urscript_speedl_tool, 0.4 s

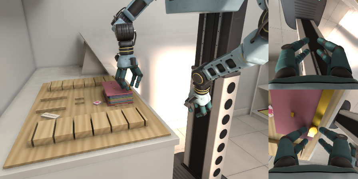R -24 261 764, 7 100 -5, 81 -2 59, 30, tips 19 -23 131, 19 23 131, -19 23 131, -19 -23 131. L 275 380 758, 11 88 45, -62 -29 72, 19, tips 19 18 131, 19 -18 131, -19 -18 131, -19 18 131. Base. Camera 1140, -1 34 94, 100 2 0

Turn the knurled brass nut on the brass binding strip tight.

speedl(in_tool([0.000, 0.000, 0.000, 0.00, 0.00, 0.00]), a=5) # right
rq_move(216) # right
set_thumb([0.000, 0.009, 0.000]) # right
set_index([0.000, -0.008, 0.000]) # right
set_middle([0.000, -0.010, 0.000]) # right
set_ring([0.000, 0.010, 0.000]) # right
speedl(in_tool([0.000, 0.000, 0.000, 0.00, 0.00, 0.00]), a=5) # left
rq_move(210) # left
set_thumb([0.000, 0.000, 0.000]) # left
set_index([0.000, 0.000, 0.000]) # left
set_middle([0.000, 0.000, 0.000]) # left
set_ring([0.000, 0.000, 0.000]) # left
set_base([0.000, 0.000, 0.000])
